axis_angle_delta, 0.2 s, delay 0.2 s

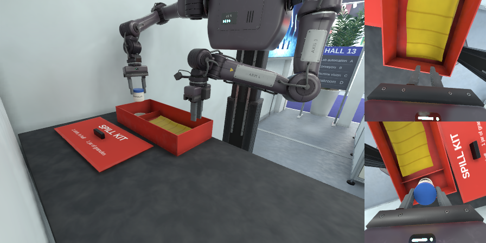R 277 -416 153, 7 19 -98, 94 -35 0, 53. L 299 -53 116, 0 0 -100, -100 1 0, 25. Base. Camera 835 280 354, -74 -55 -38, -61 80 3

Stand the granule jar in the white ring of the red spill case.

right position: -0.4 -0.6 -0.2; rotation: -0.83 0.54 0.13 0.2; gripper: 4.3
left position: 0.1 0.0 0.0; rotation: -0.57 0.81 0.13 0.1
base: 0.0 0.0 0.0
